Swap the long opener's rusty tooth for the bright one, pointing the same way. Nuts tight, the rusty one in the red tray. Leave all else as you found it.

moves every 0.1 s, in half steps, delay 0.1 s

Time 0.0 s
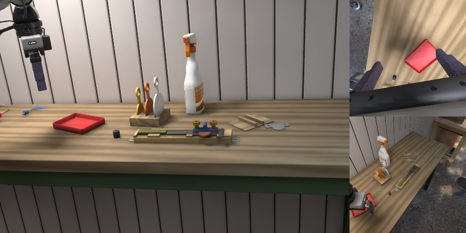C520 R406563500500600500464500593110e321520471

hold
B504498500
B513491500
B526483500
B537475500
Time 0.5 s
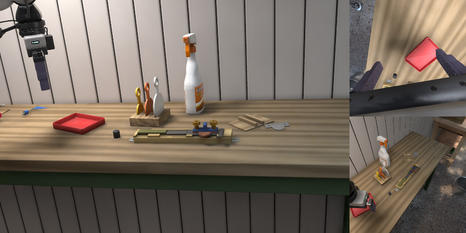C520 R410563499500600500464500593110e324520470

B544470500
B547468500
B546469500
B541473500
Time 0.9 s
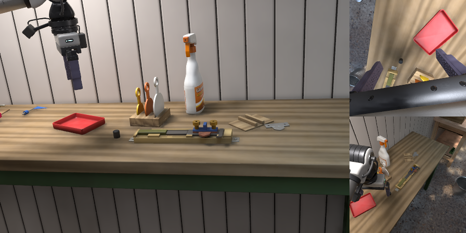C520 R433563494500600500464500593110e345520466

B533478500
B521486500
B508494500
hold
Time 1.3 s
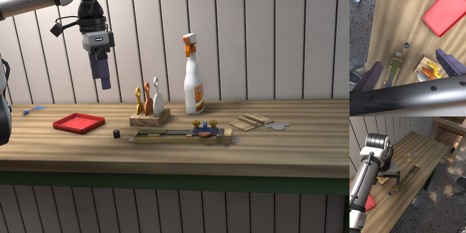C520 R448563491500600500464500593110e363520462

hold
hold
hold
hold
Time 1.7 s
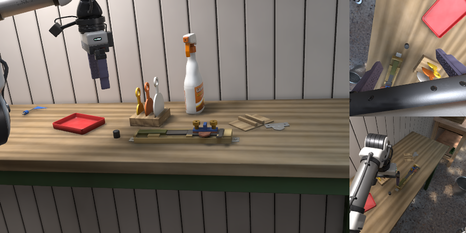C520 R447563491500600500464500593110e363520462

hold
R514500496500518500500
R530500493500538500500
R546500490500560500500e537512529
R560500486500576500500e549514535
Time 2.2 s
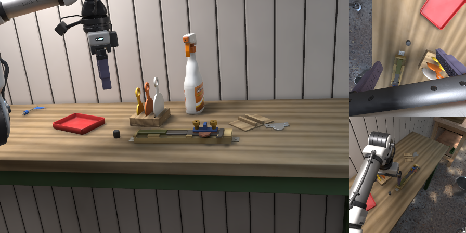C520 R451563490500600500482500598110e365522464

R567500483500586500500e556512536
R567502483500590500500e555488526
R568500485500590500500e556486523
R570500484500590500500e561504528
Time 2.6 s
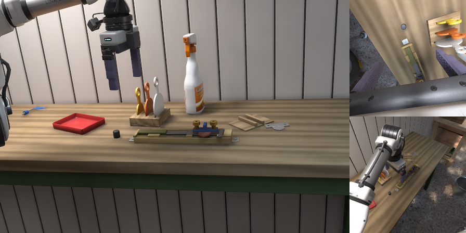C520 R466563486499600500546500589110e377522471

R570500484499590498500e564520530
R569500482499590498500e563512524
R569500482502590499500e561488514
R569500482502592499500e562488511
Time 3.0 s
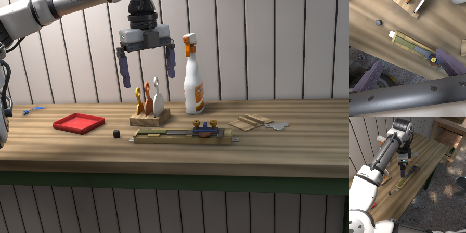C520 R481563482500600499592500540110e391524477

R568500485500592500500e566504514
R568500485500590500500e566516514
R569500482499590498500e568516511
R569500482499590498500e564492502
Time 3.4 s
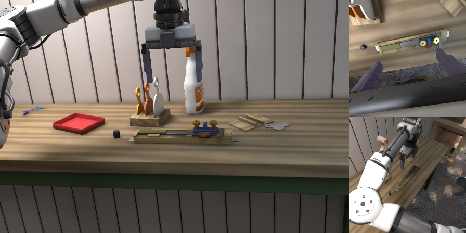C520 R496563479500600500596500472110e405524479

R568500485502588499500e563488498
R563500485502584499500e561500499
R548506489500568500500e548510500
R532510492500548500500e529512500
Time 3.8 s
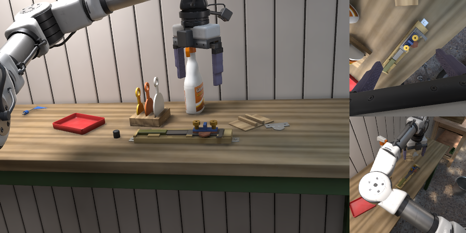C520 R510563475500600500560500420110e420523479

R514506496499524498500
R504502500
hold
R500500500500500500500
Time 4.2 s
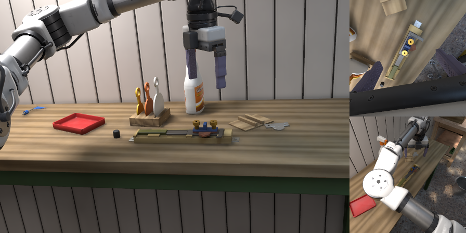C520 R513564474500600500547500412110e424525480

hold
R497500499500500500460
R489504500500500500460
R478512501500498500460
R470532502500494500500
R468552501500492500460e466522507
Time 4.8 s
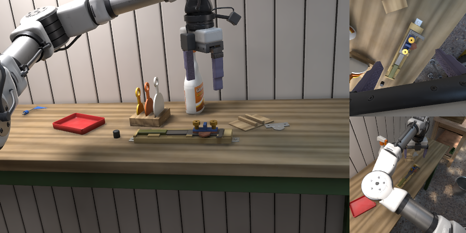C520 R510565474500600500547500412101e422526480

R476566500500492500460e470528507
R487568499500494500460e483528506
R496554500500496500470
R498534501500496500500
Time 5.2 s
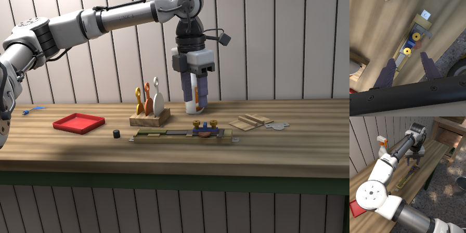C520 R505578475500600500552500415044e415532481

R498516501
hold
hold
hold
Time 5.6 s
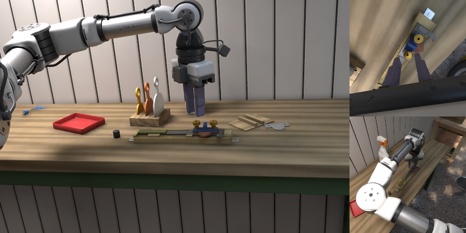C520 R505583475500600500554500416029e415534482

R502514499
R502528499
R500530500
R500522500
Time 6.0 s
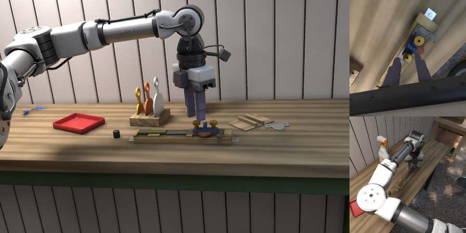C520 R505587475500600500554500416029e415536482

R500512500
hold
hold
R500500500500500500480
hold
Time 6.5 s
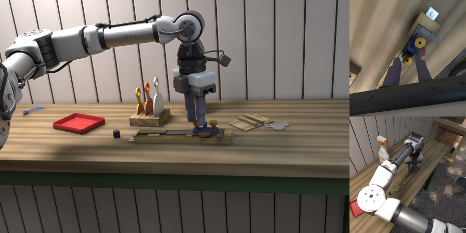C520 R505589475500600500554500416029e415538482

hold
hold
hold
hold
R500498500500452500500e497490499
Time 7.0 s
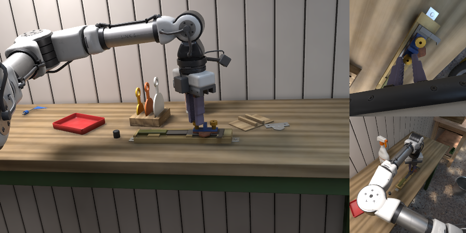C520 R505589475500600500554500416017e415538482

R500498500500402500500
R500498500500384500500e499484498
R500498500500384500500
R500498500500384500500e501482497
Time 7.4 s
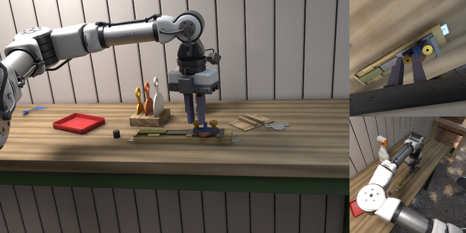C520 R505589475500600500591500458017e415536482

R500498500500384500500
R500498500500382500500e498478496
R500498500500382500500
R500498500500384500500e500476496
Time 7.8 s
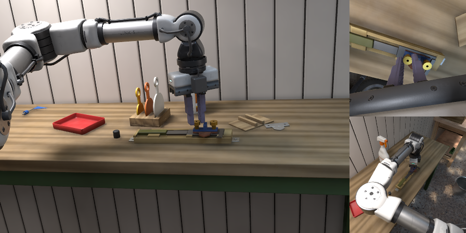C520 R505589475500600500590500543017e414532482

R500498500500384500500
R500498500500384500500e500478496
R500498500500384500500
R500498500500382500500e502476495
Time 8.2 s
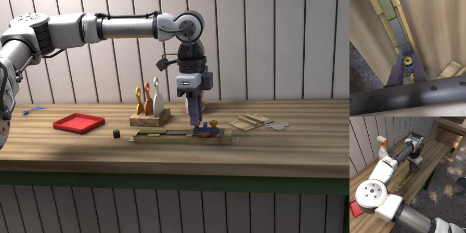C520 R505589475500600500525500597017e414527481

R500498500500382500500
R500498500500384500500e503472492
R500498500500384500500
R500498500500384500500e505472491
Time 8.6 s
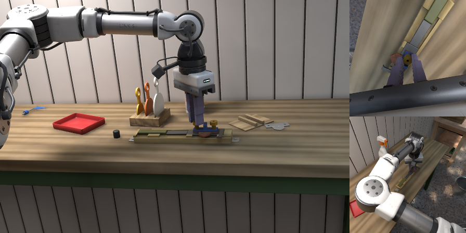C520 R505589475500600500441500581017e415522479

R500498500500384500500e503488497
R500498500500382500500e498502501
R500498500500382500500
R500498500500384500500e500500500
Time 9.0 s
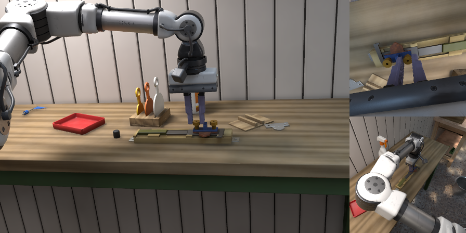C520 R505589475500600500400500506017e415520479

R500498500500384500500e498504501
R500498500500384500500
R500498500502390499510
R500498500502432499508
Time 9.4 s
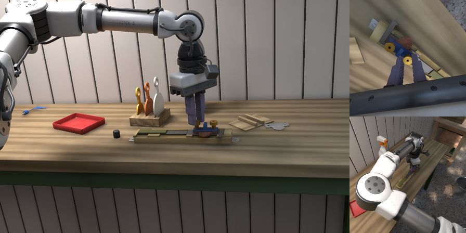C520 R505589475500600500431500427017e415519478

R500498500500476500500
hold
hold
hold
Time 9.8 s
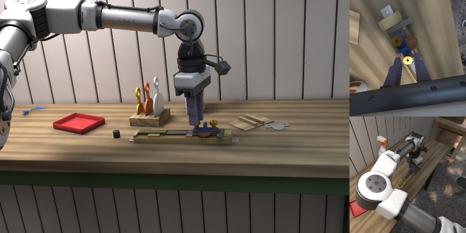C520 R505589475500600500456500410025e415518478

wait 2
R500500500500548500500e499506503
R500500500500598500500
R500500500500616500500e497524508
R500502500500616500500
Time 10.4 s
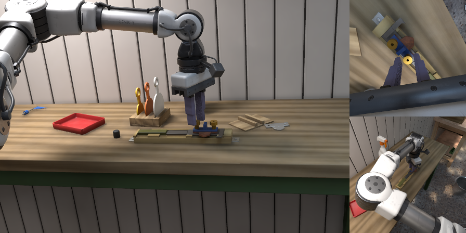C520 R505589475500600500428500431025e415520479

R500500500500616500500e499526507
R500500500501616502500
R500500500501618502500e500518504
R500500500500618500500
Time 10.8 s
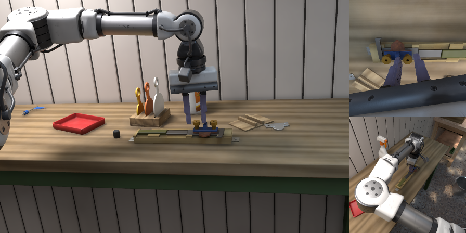C520 R505589475500600500401500511025e414526480

R500500500500616500500e500520504
R500500500500616500500
R500500500501618502500e503516503
R500502500501618502500
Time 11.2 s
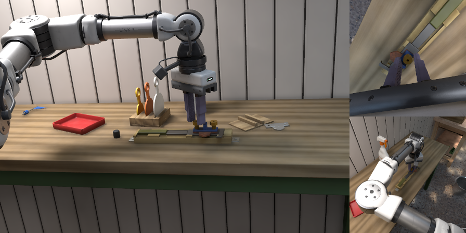C520 R505589475500600500445500584025e414530481

R500500500500616500500e499516503
R500500500500616500500
R500500500500616500500e501512502
R502500499500618500500
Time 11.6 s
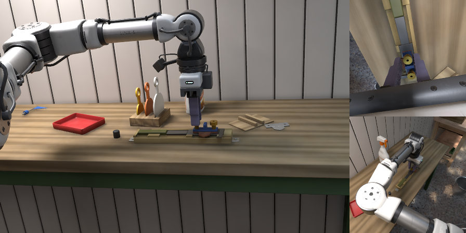C520 R505589475500600500530500596025e414534482

R500500500500618500500e501514502
R500500500500616500500
R500500500501616502500e503510501
R500500500500616500500
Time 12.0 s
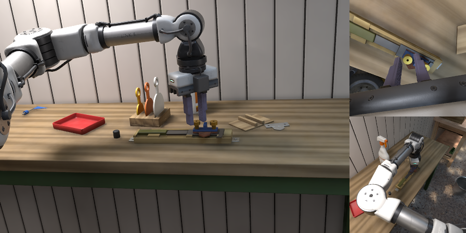C520 R505589475500600500596500528025e415538482

R500500500500618500500e498508501
R500500500500618500500
R500500500500616500500e498508501
R500502500500616500500
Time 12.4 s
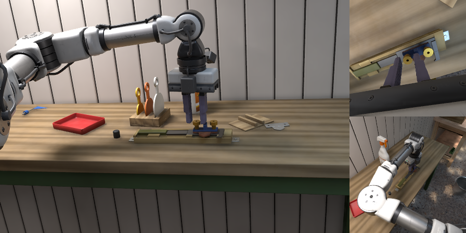C520 R505589475500600500588500453025e415540482

R500500500500616500500e498508501
R500500500500610500485
R500500500500572500500
R500500500500530500500
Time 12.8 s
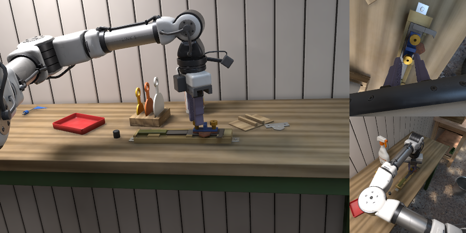C520 R505589475500600500522500403025e415542483

R500500500500508500500
hold
hold
R500500500500500500493
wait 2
R500500500500450500500e502488499
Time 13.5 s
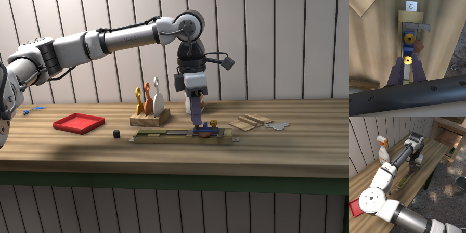C520 R505589475500600500509500400017e415543483

R500500500500402500500
R500500500500384500500e497486499
R500500500500382500500
R500500500500382500500e497488499
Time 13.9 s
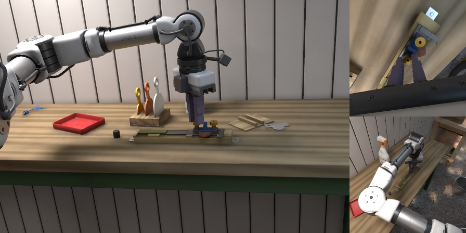C520 R505589475500600500562500421017e415540483

R500500500500384500500
R500500500500384500500e497488499
R500500500500382500500
R500500500500382500500e497490499
